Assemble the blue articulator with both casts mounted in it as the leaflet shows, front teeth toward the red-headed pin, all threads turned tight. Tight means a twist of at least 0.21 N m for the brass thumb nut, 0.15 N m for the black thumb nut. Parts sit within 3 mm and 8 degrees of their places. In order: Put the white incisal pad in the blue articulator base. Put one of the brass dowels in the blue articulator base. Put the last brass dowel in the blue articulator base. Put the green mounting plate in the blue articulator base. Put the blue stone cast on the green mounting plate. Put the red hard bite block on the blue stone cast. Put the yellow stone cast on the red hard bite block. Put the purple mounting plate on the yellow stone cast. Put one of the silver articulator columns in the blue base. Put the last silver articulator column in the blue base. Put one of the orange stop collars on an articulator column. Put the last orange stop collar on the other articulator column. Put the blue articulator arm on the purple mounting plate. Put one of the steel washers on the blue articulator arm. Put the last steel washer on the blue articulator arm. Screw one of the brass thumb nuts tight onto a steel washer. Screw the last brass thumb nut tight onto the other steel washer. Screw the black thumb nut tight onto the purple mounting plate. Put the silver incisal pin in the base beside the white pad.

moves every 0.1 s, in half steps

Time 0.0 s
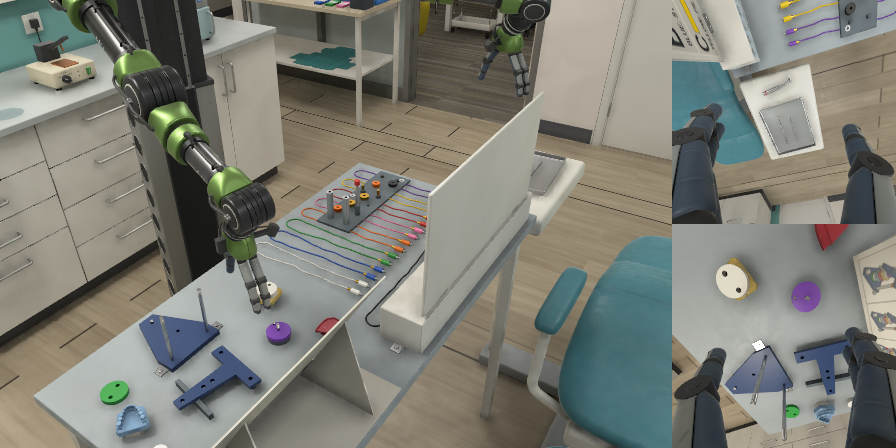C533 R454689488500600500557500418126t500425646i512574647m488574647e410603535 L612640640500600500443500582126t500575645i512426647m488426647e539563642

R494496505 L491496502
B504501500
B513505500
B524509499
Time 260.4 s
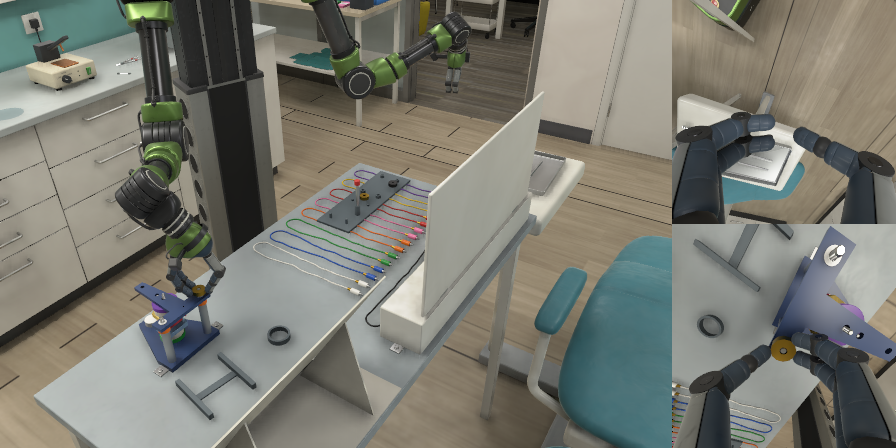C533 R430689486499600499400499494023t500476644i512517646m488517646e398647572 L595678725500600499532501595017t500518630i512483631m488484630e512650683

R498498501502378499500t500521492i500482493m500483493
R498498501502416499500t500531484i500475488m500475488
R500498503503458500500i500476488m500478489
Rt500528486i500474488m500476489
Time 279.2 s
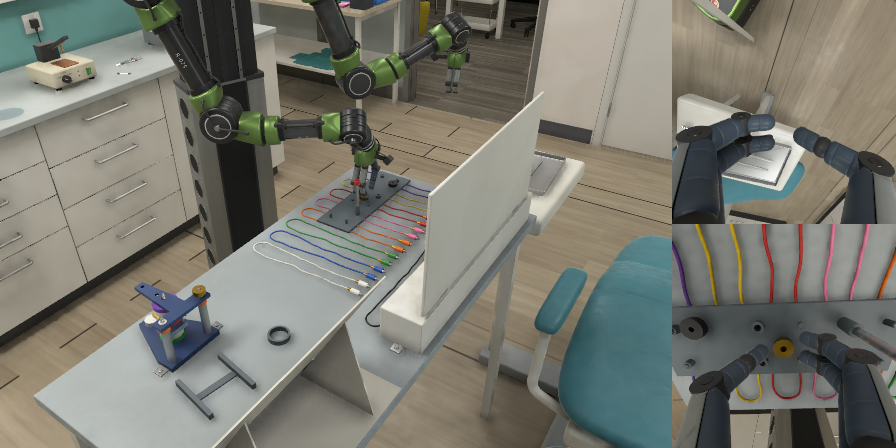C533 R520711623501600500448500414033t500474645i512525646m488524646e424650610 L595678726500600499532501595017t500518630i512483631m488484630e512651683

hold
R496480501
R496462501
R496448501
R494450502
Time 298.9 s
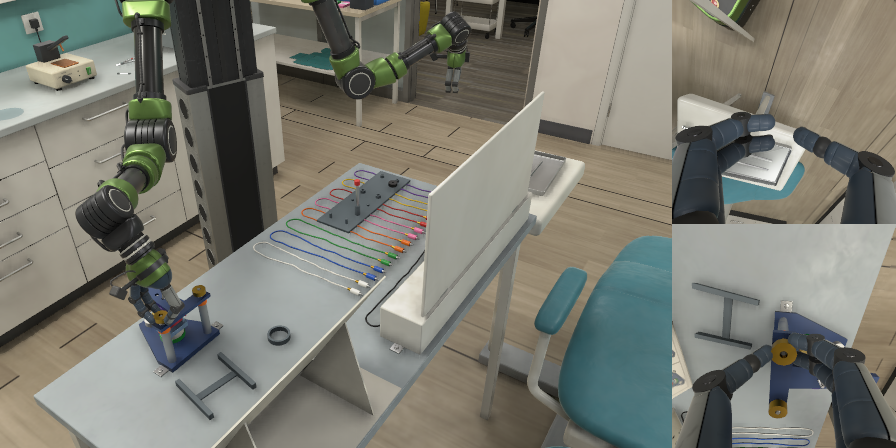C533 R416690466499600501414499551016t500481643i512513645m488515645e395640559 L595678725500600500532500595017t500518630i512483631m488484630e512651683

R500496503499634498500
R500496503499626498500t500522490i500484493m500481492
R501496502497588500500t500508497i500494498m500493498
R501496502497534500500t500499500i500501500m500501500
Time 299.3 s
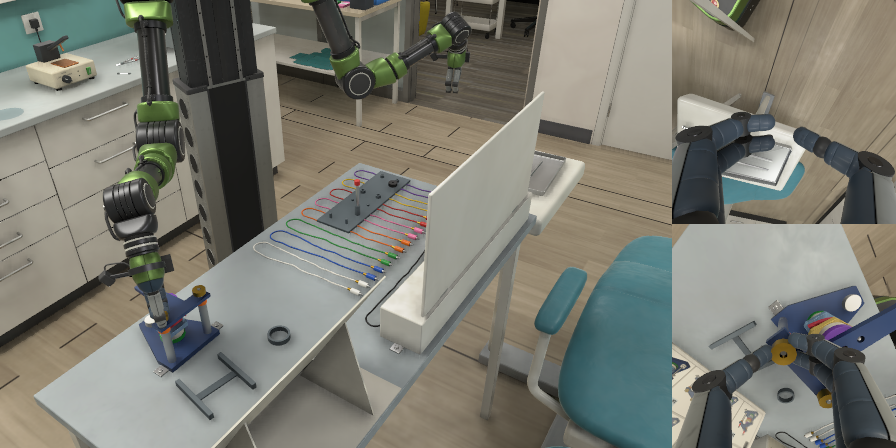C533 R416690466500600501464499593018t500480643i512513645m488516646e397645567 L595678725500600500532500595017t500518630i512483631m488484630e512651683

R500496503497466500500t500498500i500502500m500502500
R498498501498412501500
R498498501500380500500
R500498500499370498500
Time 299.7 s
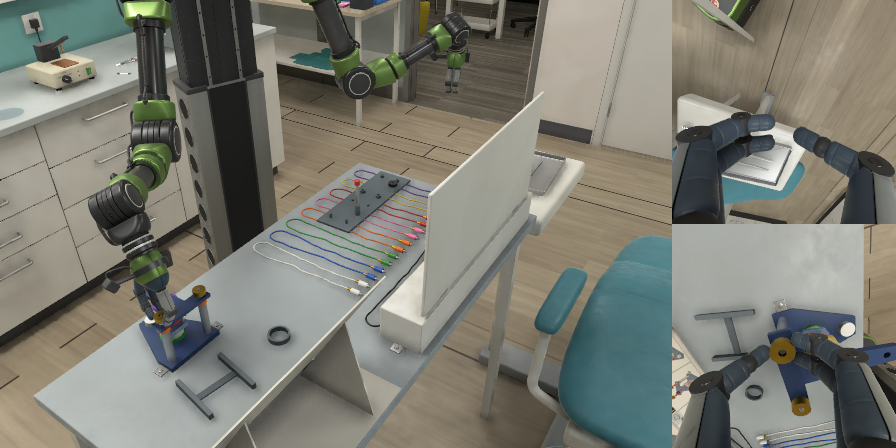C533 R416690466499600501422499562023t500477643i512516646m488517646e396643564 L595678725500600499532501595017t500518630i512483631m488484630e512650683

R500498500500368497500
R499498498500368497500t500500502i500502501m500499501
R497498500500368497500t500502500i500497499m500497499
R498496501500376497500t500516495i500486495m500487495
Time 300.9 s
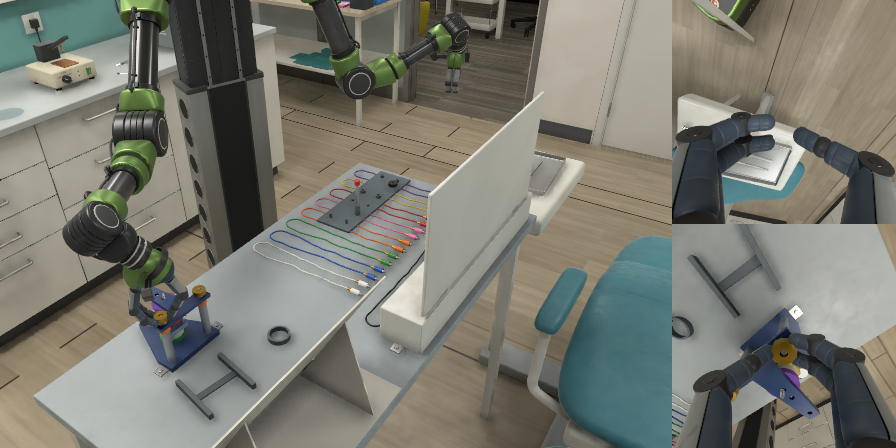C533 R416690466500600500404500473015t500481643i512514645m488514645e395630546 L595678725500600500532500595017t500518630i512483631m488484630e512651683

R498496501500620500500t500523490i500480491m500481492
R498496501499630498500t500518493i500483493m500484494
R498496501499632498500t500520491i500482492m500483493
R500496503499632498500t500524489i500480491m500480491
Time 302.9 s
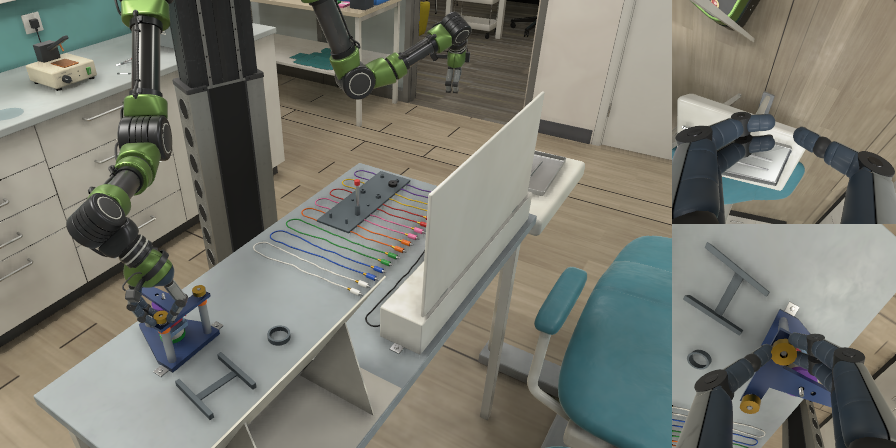C533 R416690466499600500400499502017t500481644i512514646m488515646e394635552 L595678725500600500532500595017t500518630i512483631m488484630e512651683

R498496504499632498500t500520491m500483493
R498496504499634498500t500522490i500484493m500482492
R498496504499634498500t500524489i500482492m500480491
R500496503499626498500t500518492i500487494m500485494
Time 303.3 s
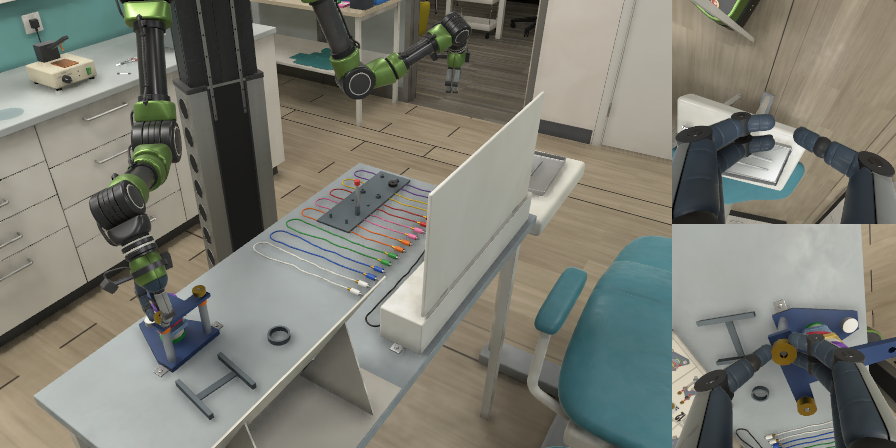C533 R416690466500600501442499581016t500481644i512513646m488514646e396643564 L595678725500600500532500595017t500518630i512483631m488484630e512651683

R500494503497586500500t500506498i500495499m500495499
R500494503497534500500t500499500i500501500m500501500
R500496503498466501500t500498500i500502500m500502500
R501498502498412501500t500497500i500503500m500503500
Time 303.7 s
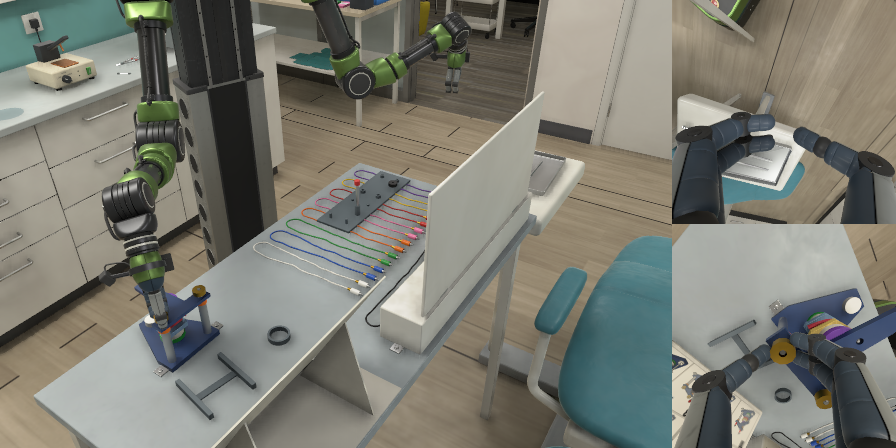C533 R416690466500600501452500587021t500478644i512515646m488516646e397645567 L595678725500600499532501595017t500518630i512483631m488484630e512651683

R500498500500380500500i500503500m500503500
R497498500499370498500
R497498500500368497500
R497498500500368497500t500502501i500499500m500498500
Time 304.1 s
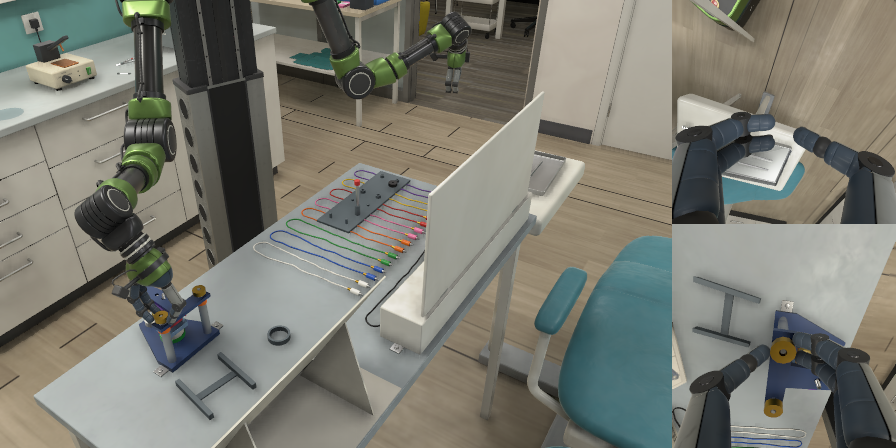C533 R416690466499600500403499526025t500476644i512518646m488518646e395640558 L595678725500600499532501595017t500518630i512483631m488484630e512650683

R500498500500368497500
R498498501500382497500t500503501
R500496503502460499500t500504500
R498496501503548500500t500505500i500501500m500501500
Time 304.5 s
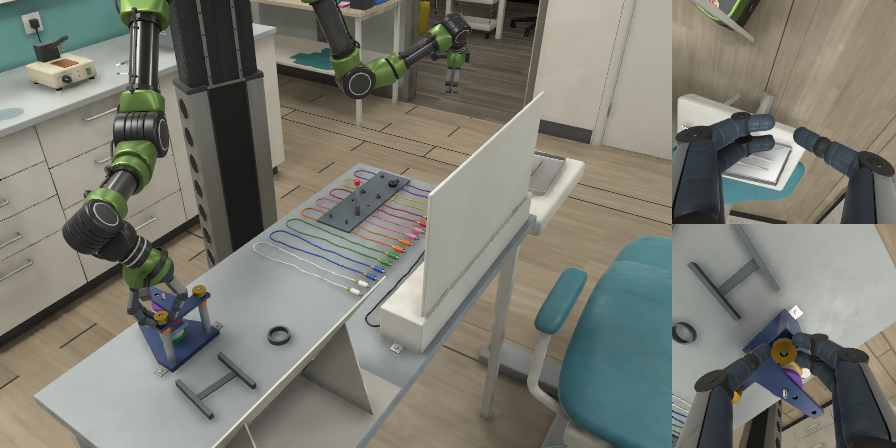C533 R416690466500600500403500475021t500479646i512518646m488517646e395631547 L595678725500600500532500595017t500518630i512483631m488484630e512650683

R497498503501608502500t500506498i500495499m500495499
R498498504500628500500t500518492i500485494m500485494
R498498504499632498500t500528485i500477490m500477490
R498498501499634498500t500526487i500479491m500481492
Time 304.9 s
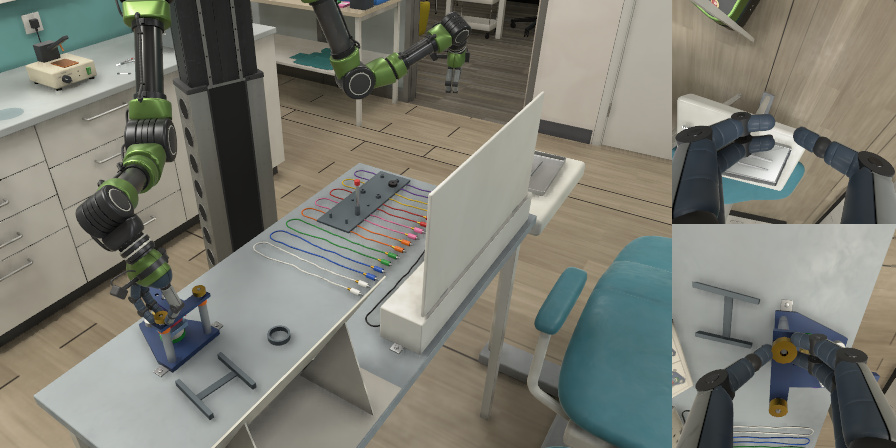C533 R416690466500600501414499550017t500481644i512516646m488514646e395640559 L595678725500600500532500595017t500518630i512483631m488484630e512651683

R498498501498634501500
R498496501498626501500t500518492i500485494m500487495
R498496501497586500500t500506498i500495499m500495499
R498496501497534500500t500499500i500501500m500501500
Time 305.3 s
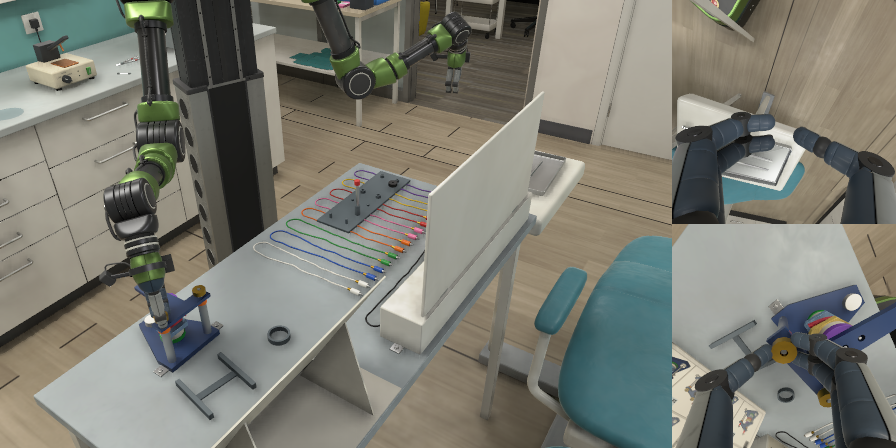C533 R416690466501600501464499593018t500480645i512516646m488515646e397644567 L595678725500600500532500595017t500518630i512483631m488484630e512651683

R497496503497466500500t500498500i500502500m500502500
R497498503498412501500t500498500i500503500m500503500
R497498500500380500500t500498500i500503500m500503500
R497500500499370498500
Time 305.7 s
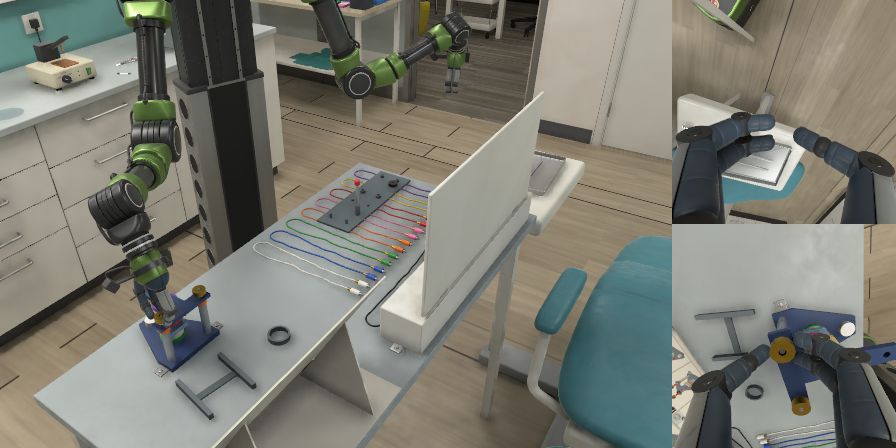C533 R416690466499600501422499562025t500477645i512519646m488518646e396643564 L595678725500600499532501595017t500518630i512483631m488484630e512650683

R499498498500368497500
R498498501500368497500t500503500i500497500m500498500
R500496500500368497500
R498498501500384497500t500504500
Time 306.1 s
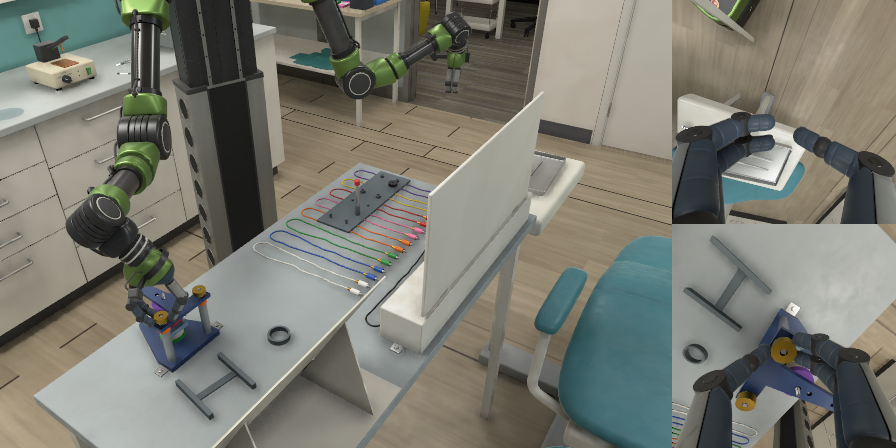C533 R416690466500600500401500485022t500478645i512518646m488517646e394635552 L595678725500600499532501595017t500518630i512483631m488484630e512651683

R498498501502460499500t500499500i500501500m500501500
R498498501502548499500t500512496i500491497m500491497
R497498503500608500500t500524489i500481492m500481492
R498498504500628500500t500532482i500475488m500473487
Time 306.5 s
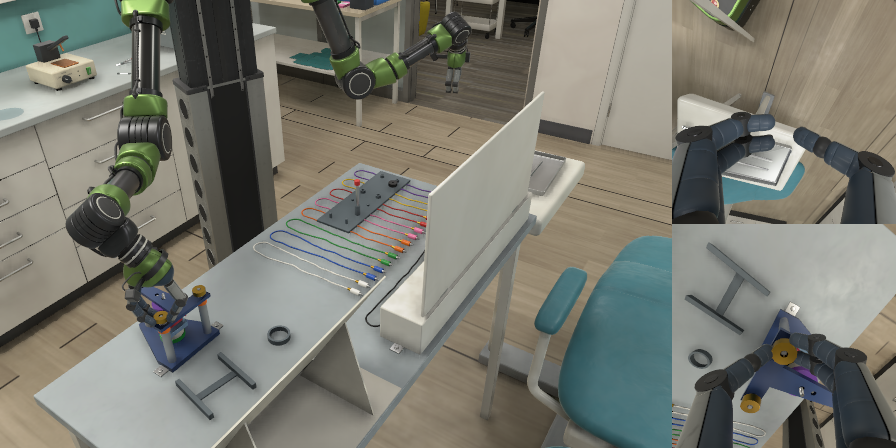C533 R416690465500600500401500511017t500481644i512514645m488516646e394635552 L595678725500600500532500595017t500518630i512483631m488484630e512651683

R498498504500632500500i500478490
R498496504500634500500t500530484
R500496506500634500500m500473487
R500496506497626500500t500523489i500483493m500479491
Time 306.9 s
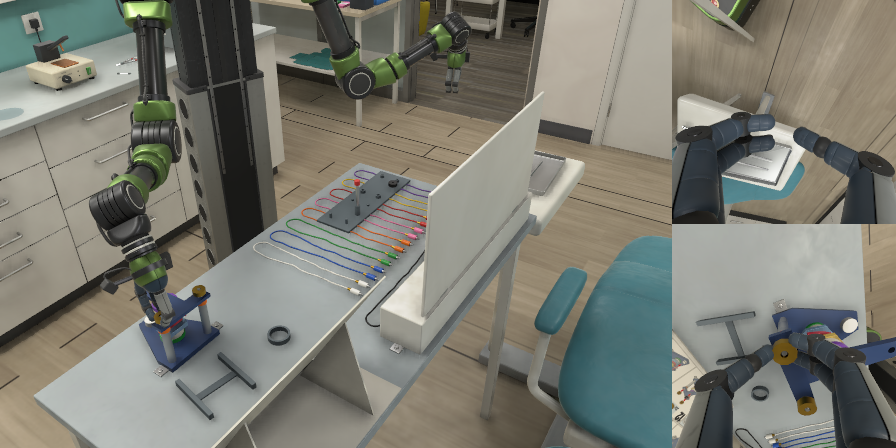C533 R416690466500600502441499581016t500482643i512514645m488516646e396643564 L595678725500600500532500595017t500518630i512483631m488484630e512651683

R501496504497588500500t500508497i500494498m500493498
R501496504497534500500t500499500i500501500m500501500
R500496503497466500500t500498500i500502500m500502500
R500496503498412501500t500499500i500503500m500503500
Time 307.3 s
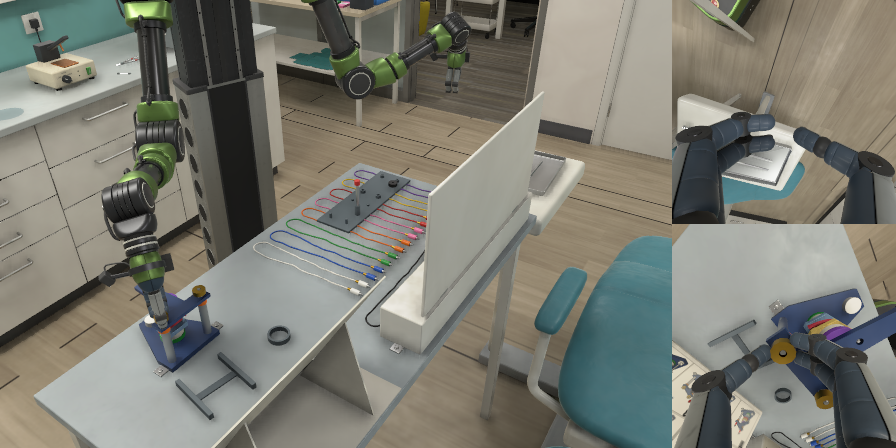C533 R415690466500600500452500587022t500478644i512515645m488517646e397645567 L595678725500600499532501595017t500518630i512483631m488484630e512651683

R498498501500380500500
R500498500499370498500t500501499
R499498498500368497500
R499498498500368497500t500497501i500502501m500497500
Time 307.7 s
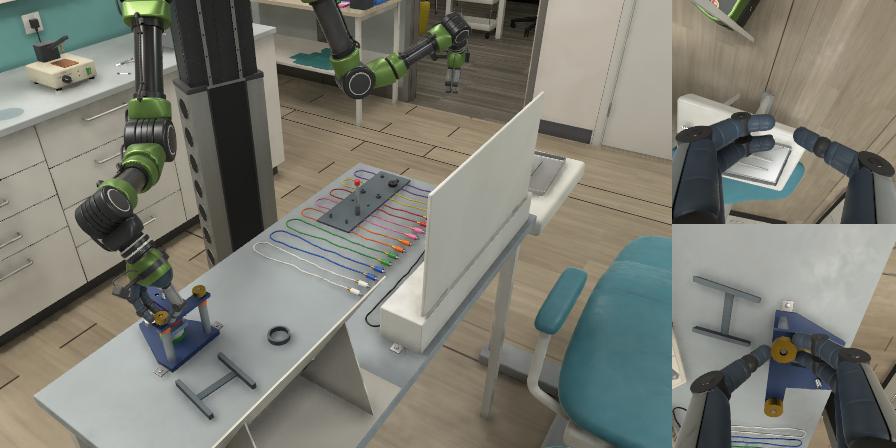C533 R416690466499600500403499526024t500478644i512518645m488519646e395640558 L595678725500600499532501595017t500518630i512483631m488484630e512651683

R497498500500368497500t500509498i500493498m500492498
R498496501500376497500t500522492i500483494m500482494
R500496503500414497500t500532484i500475489m500476489
Ri500476489
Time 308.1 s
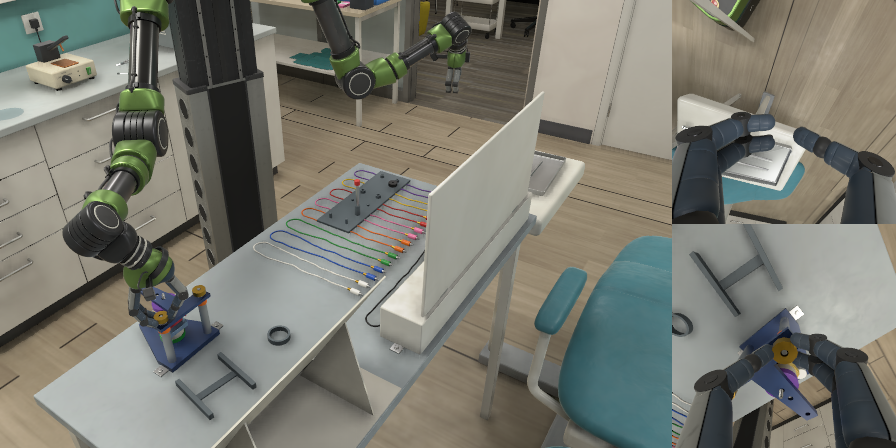C533 R416690466500600500408500460016t500482643i512515645m488514645e395630546 L595678725500600500532500595017t500518630i512483631m488484630e512651683

R498494501500488500500t500529485i500475489m500476489
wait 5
R497492500
hold
Rt500528486i500476489m500478489
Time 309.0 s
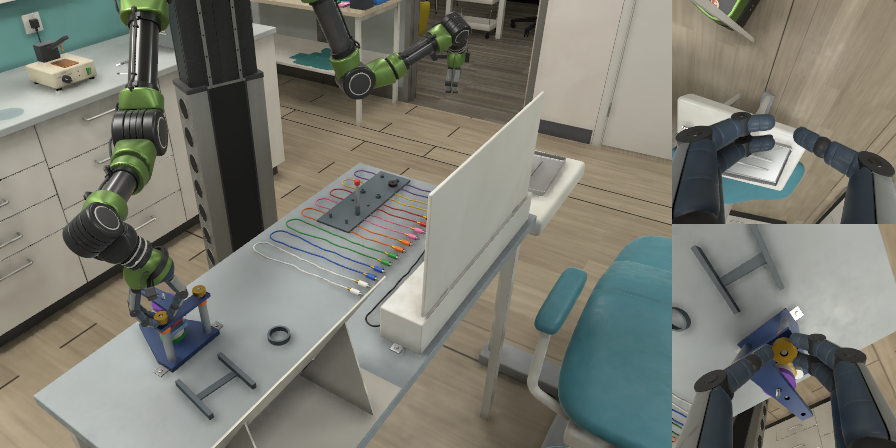C533 R416690466500600500409500458015t500482643i512514645m488514645e395628545 L595678725500600500532500595017t500518630i512483631m488484630e512651683

hold
hold
R497492500500546500500t500527486i500478489m500479490
R497492500500592500500
R498492501500624500500
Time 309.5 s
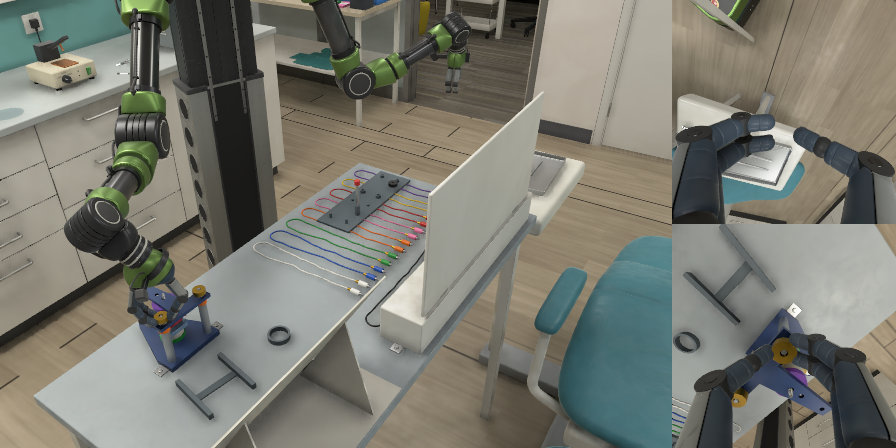C533 R416690466499600501400499491016t500481643i512514645m488514645e395632549 L595678725500600500532500595017t500518630i512483631m488484630e512651683

R497494503499632498500
R497494503499634498500
R497492503499634498500
R498492501497634500500
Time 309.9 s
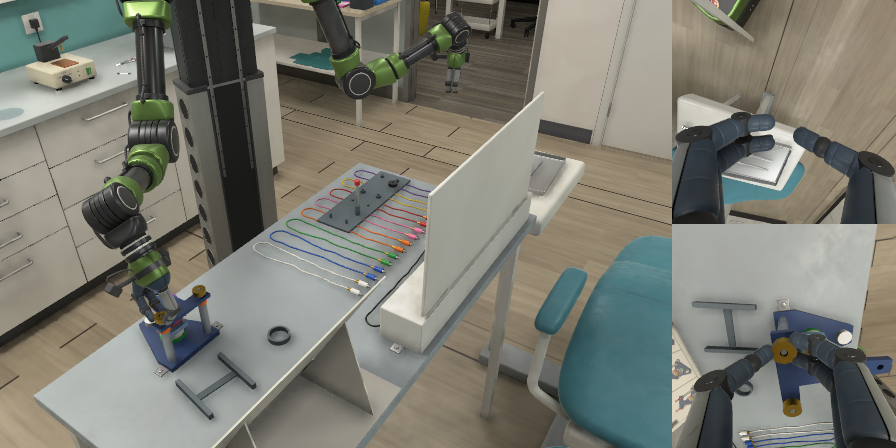C533 R416690466500600502426499567016t500481643i512514645m488514645e395642561 L595678725500600500532500595017t500518630i512483631m488484630e512651683

R498492501497628500500t500521491i500483493m500484493
R498492501497588500500t500507498i500494498m500494498
R498492501497534500500t500499500i500501500m500501500
R498494501497466500500t500498500i500502500m500502500
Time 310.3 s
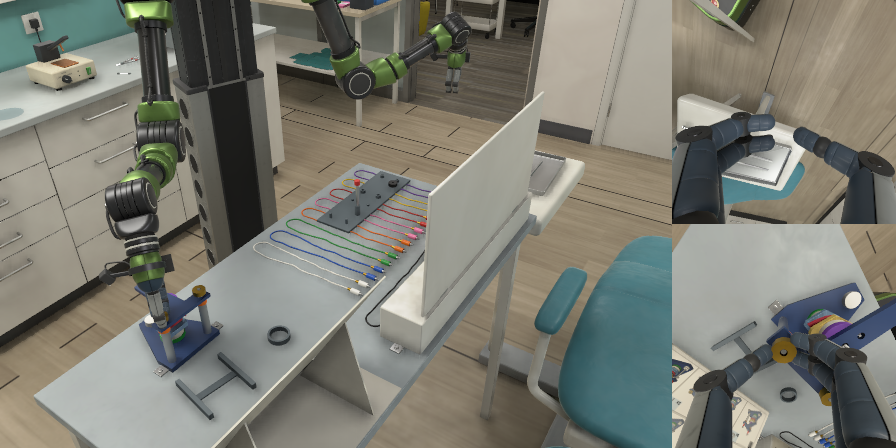C533 R416689466500600501463500593019t500479644i512516646m488515646e397645567 L595678725500600500532500595017t500518630i512483631m488484630e512651683

R498494501498412501500t500498499i500502499m500503499
R496498501500380500500
R497500500499368498500i500501500
R498502501500366497500
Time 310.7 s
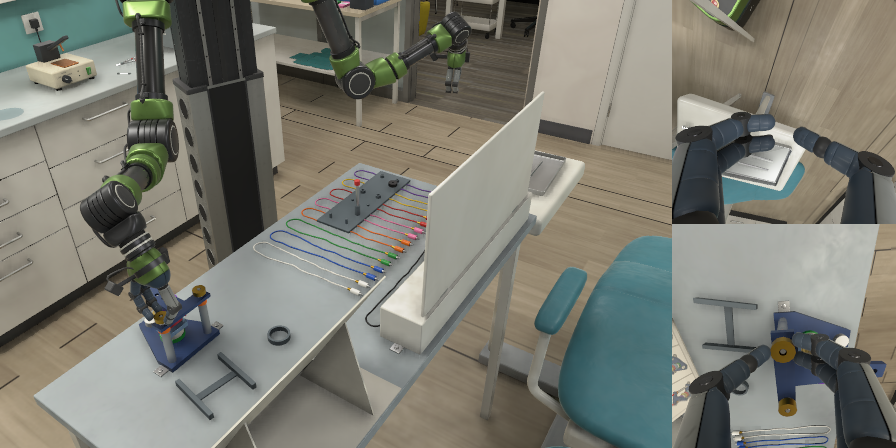C533 R415689466499600500416499554023t500477643i512517645m488517645e395641561 L595678725500600499532501595017t500518630i512483631m488484630e512650683

R498500501500368497500t500496502i500499502m500499502
R498498501500368497500t500500501i500499500m500500501
R500496503500384497500t500514496i500489496m500490497
R500498503503460497500t500529488i500479491m500479491
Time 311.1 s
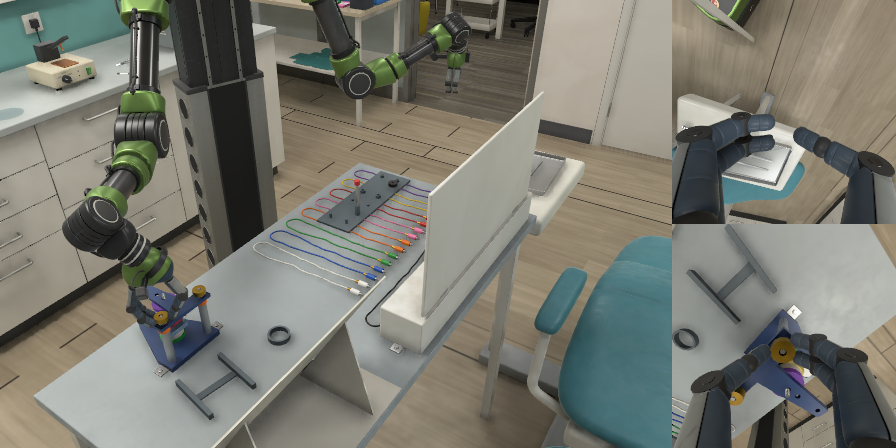C533 R416689465500600499404500471019t500479644i512515645m488515645e394632548 L595678725500600500532500595017t500518630i512483631m488484630e512650683

R500498503503548500500t500532484i500476489m500476489
R497498503503608500500t500529485
R497498503500628500500t500529485i500477489m500476489
R497496503499632498500
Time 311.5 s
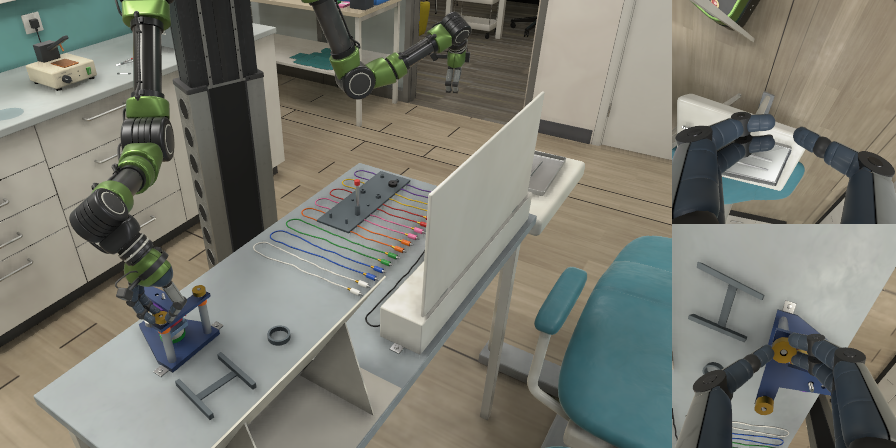C533 R416689466499600501405499532016t500481643i512513645m488514645e394638555 L595678726500600499532500595017t500518630i512483631m488484630e512651683

R498496504499634498500
R500498503499634498500
R500496503497626500500t500523490i500483493m500482493
R500496503497586500500t500508497i500494498m500494498
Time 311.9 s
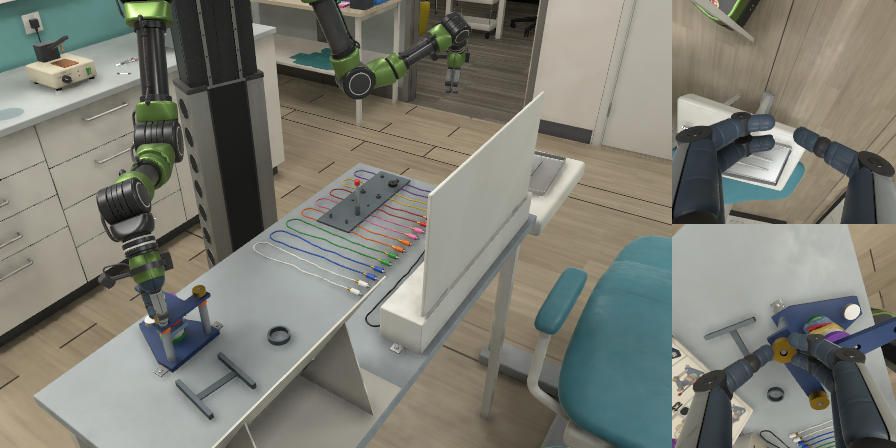C533 R416689466501600501457499590016t500481643i512513645m488514645e397644566 L595678725500600500532500595017t500518630i512483631m488484630e512651683

R500496503497534500500t500499500i500501500m500501500
R498498501498466501500t500498500i500502500m500502500
R498498501498412501500t500498500
R498498501500380500500
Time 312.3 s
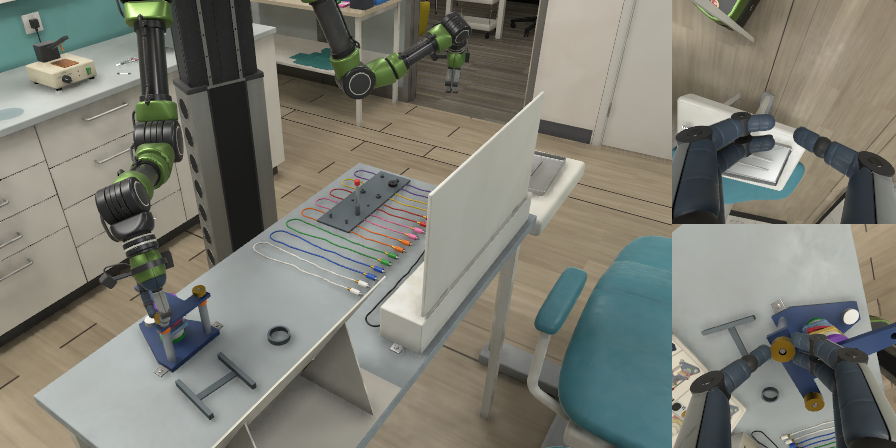C533 R416689466499600500436499577022t500477644i512516645m488516646e396644566 L595678725500600499532501595017t500518630i512483631m488484630e512650683

R499498498499370498500
R499498498500368497500
R499498498500368497500t500497501i500503501m500502501
R500498500500368497500t500509498i500493498m500492498
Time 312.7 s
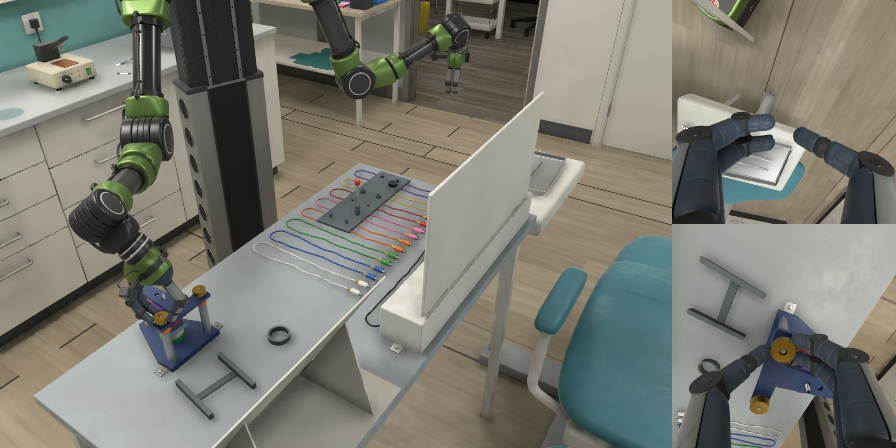C533 R416689466499600500400499505024t500476644i512517646m488517646e394637555 L595678725500600499532501595017t500518630i512483631m488484630e512650683

R498498501500384497500t500522491i500483493m500482493
R498498501502460499500t500531484i500475488m500475488
R498496501503548500500t500528485i500477489m500476488
R498496504501608502500t500526488i500479491m500476489
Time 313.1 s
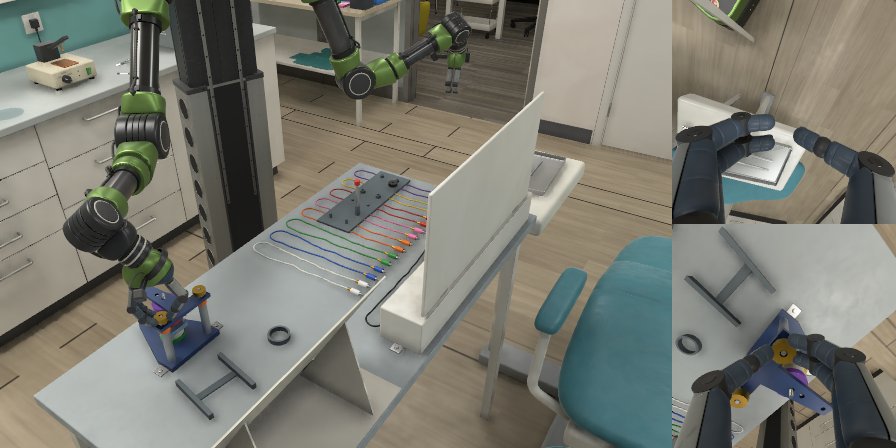C533 R416689465500600500400500492016t500481642i512513644m488515646e394632549 L595678725500600500532500595017t500518630i512483631m488484630e512651683

R497496505500628500500t500520492i500485494m500480492
R498496504499632498500
R498496504499634498500t500524490i500482493m500478490
R501496504499634498500t500527487i500480491m500475488
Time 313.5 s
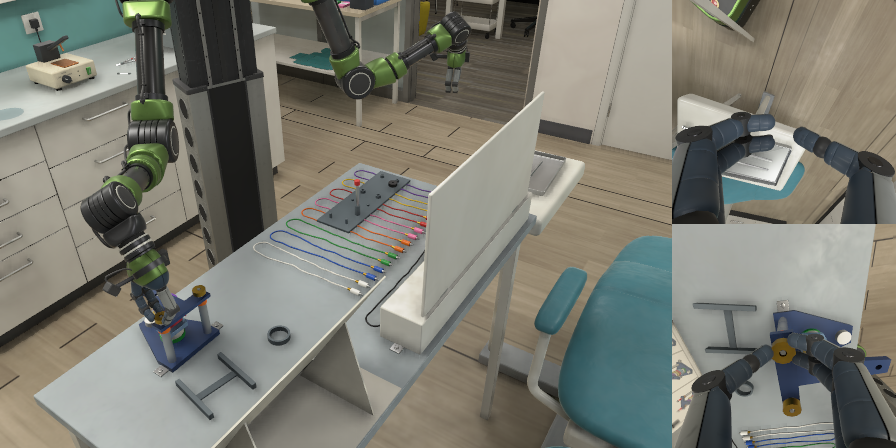C533 R415689466500600501426499568017t500480643i512512645m488515646e395642561 L595678725500600500532500595017t500518630i512483631m488484630e512651683

R503496503497626500500t500522490i500484493m500480491
R501496502497586500500t500508498i500495498m500493498
R501496502497534500500t500499500i500501500m500501500
R501496502498466501500t500498500i500502500m500502500
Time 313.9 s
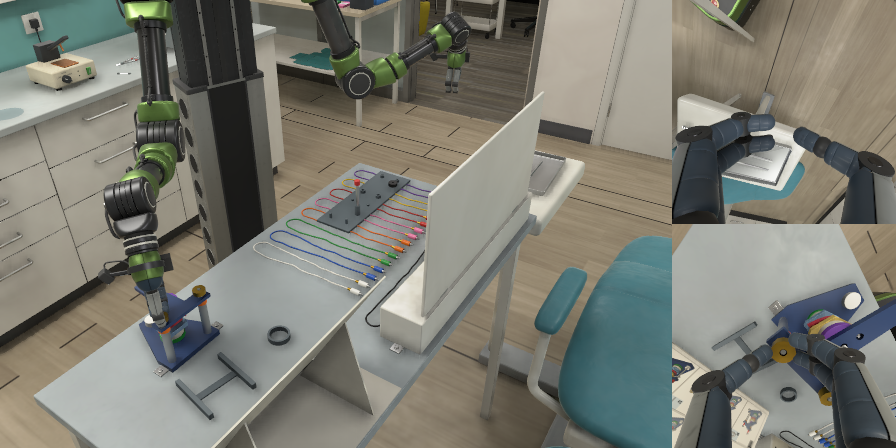C533 R415689466501600500464500593019t500479644i512513645m488516646e397645567 L595678725500600499532500595017t500518630i512483631m488484630e512651683

R500498500498412501500t500498500i500502500
R498498501500380500500i500501499
R497498500499370498500i500499499m500501500
R499498498499368498500
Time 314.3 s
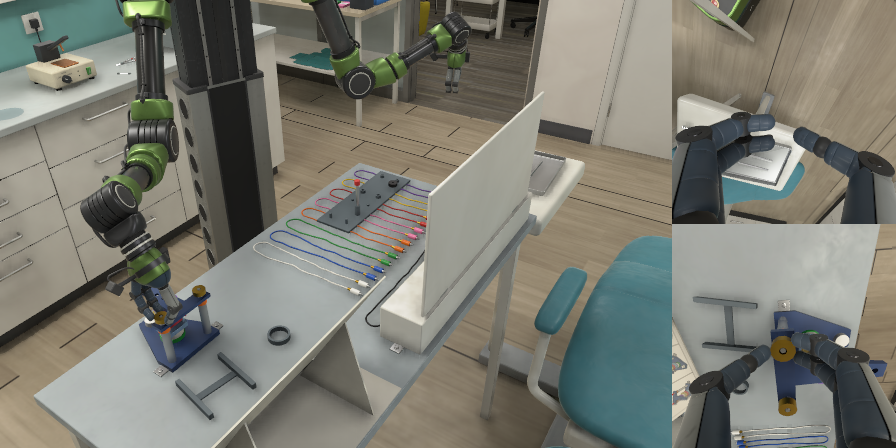C533 R416689466499600500411499545023t500477644i512516645m488517646e395641561 L595678725500600499532501595017t500518630i512483631m488484630e512650683

R499498498500368497500t500500502i500503501m500499501
R498498501502368499500t500501502
R498498501500382497500
R498498501502460499500t500504501m500499500
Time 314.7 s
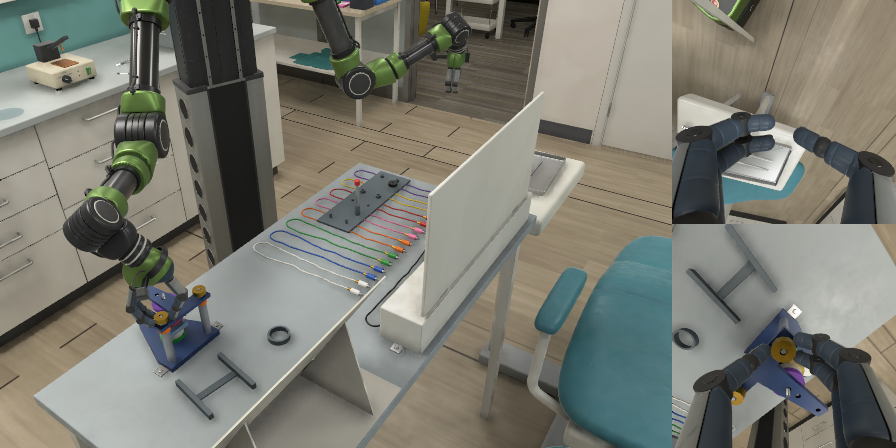C533 R416689466500600499404500471023t500478646i512519646m488517647e395632548 L595678725500600500532500595017t500518630i512483631m488484630e512650683

R498498501502548499500t500505500
R497498503501608502500t500505498i500497499m500494498
R498498504500628500500t500513494i500491497m500487495
R497498503500632500500t500519491i500486495m500483493
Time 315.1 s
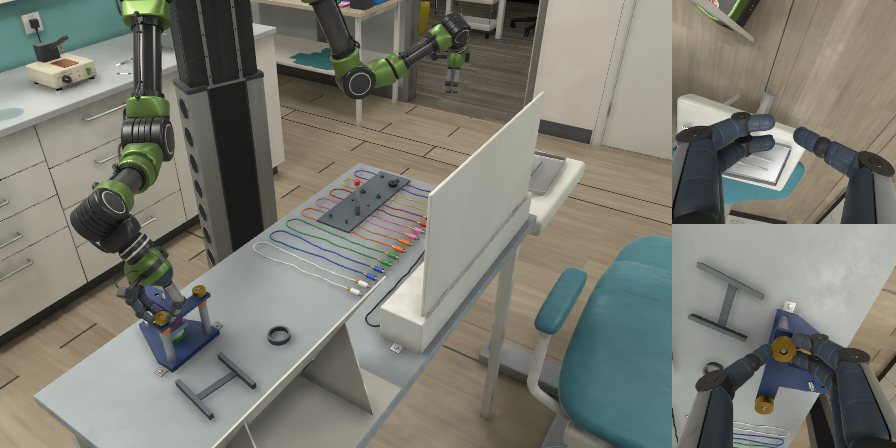C533 R416689466499600501405499532018t500480645i512516645m488515646e394638556 L595678726500600499532501595017t500518630i512483631m488484630e512651683

R498498501499634498500t500520491i500486495
R498496501497634500500t500521490i500486494m500484493
R498496501497624500500t500517493i500489496m500487495
R498496501497584500500t500506498i500496499m500495499
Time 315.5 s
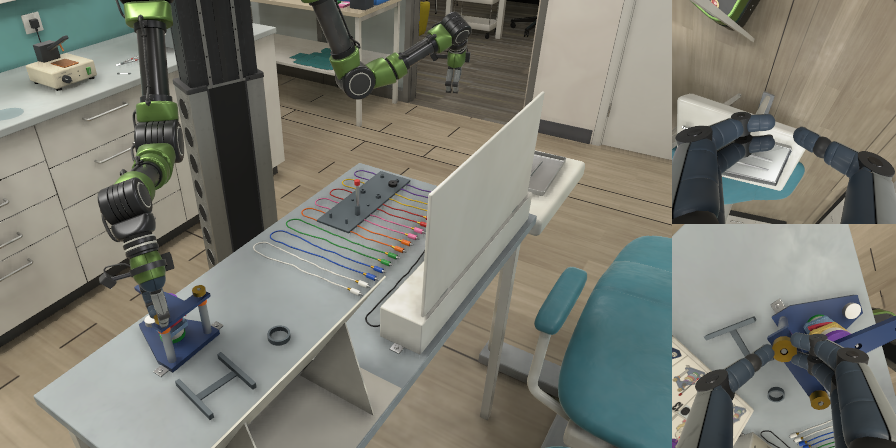C533 R416689466501600501457499590017t500481644i512516645m488514646e397644566 L595678725500600500532500595017t500518630i512483631m488484630e512651683

R498496501497534500500t500499500i500501500m500501500
R497496503498466501500t500497500i500502500m500502500
R496498501498412501500t500497500i500503500m500503500
R497498500500380500500t500498500i500503500
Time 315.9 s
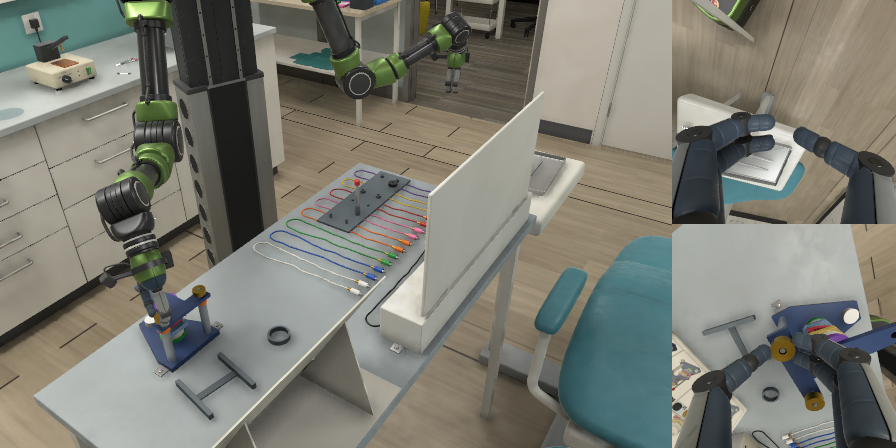C533 R416689466500600500437500577023t500477645i512518645m488517646e396644566 L595678725500600499532501595017t500518630i512483631m488484630e512650683

R497500500499370498500t500499500m500502500
R500498500500366497500
R498498501500366497500t500502501i500498501m500499500
R500496500502368499500t500503501
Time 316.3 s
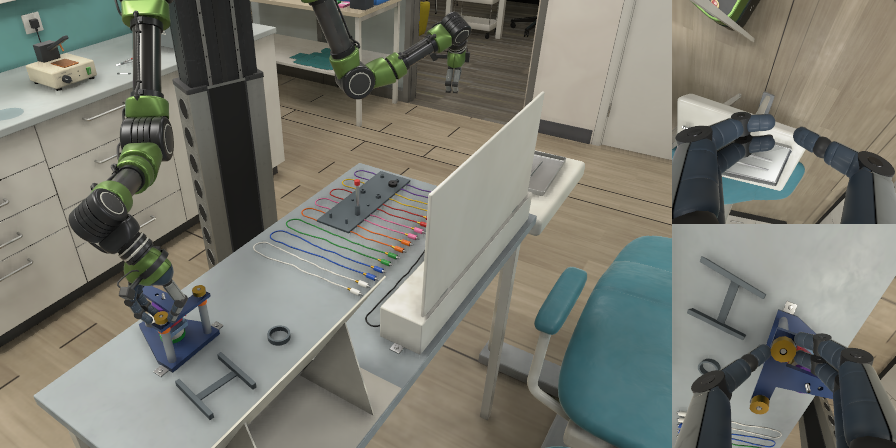C533 R416689466499600499400500505024t500477645i512519646m488518646e394637555 L595678725500600499532501595017t500518630i512483631m488484630e512650683

R498498501502376499500t500504500i500497501
R500496503502414499500t500505498i500497499m500496499
Rt500518492i500488495m500486495
R497498503502488499500t500526487i500481492m500479491
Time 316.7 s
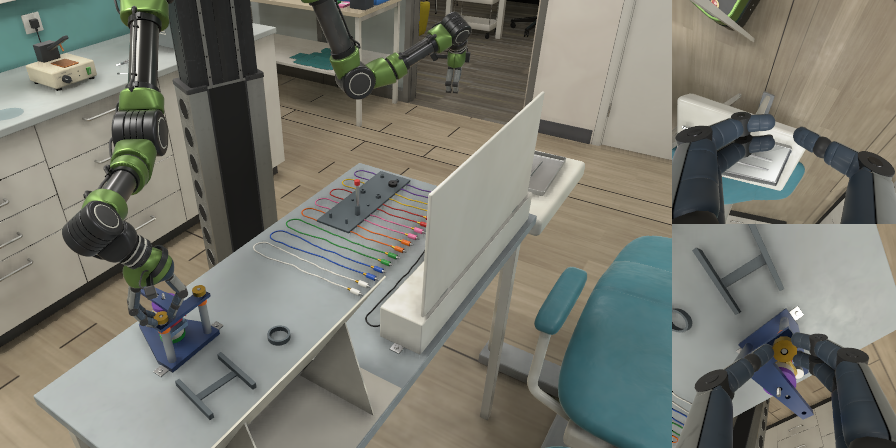C533 R416689466500600500409500458017t500481644i512516645m488515646e395629545 L595678725500600500532500595017t500518630i512483631m488484630e512651683

Rt500519491i500486494m500484493
Rt500519492i500486495m500483493
R498496501500508500500t500524489i500483493m500480491
R497496500500546500500t500527486i500480491m500477489
